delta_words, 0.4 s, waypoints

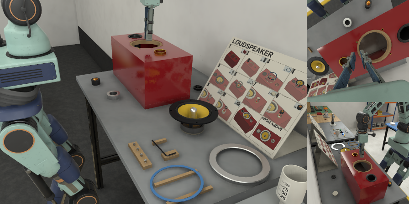R -20 292 1150, -4 100 -1, -24 0 97, 20. Base. Camera 549, 0 47 88, 100 0 0

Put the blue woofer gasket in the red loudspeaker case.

R right 24 down 5 near 151 tipnear 1 cw 8 tipleft 2 B500500500
